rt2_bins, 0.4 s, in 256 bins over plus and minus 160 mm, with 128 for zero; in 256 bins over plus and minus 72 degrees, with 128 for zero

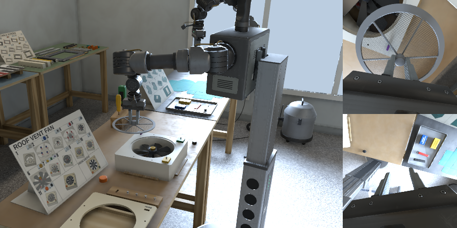R 401 -323 456, 0 0 -100, 61 -79 0, 48. L 516 180 152, 1 0 -100, 94 34 1, 24. Base. Camera -411 1584 878, 42 -83 -38, -89 -46 3

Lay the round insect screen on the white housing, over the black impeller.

0 128 128 128 128 128 128 144 68 99 125 129 127 129 255 128 128 128
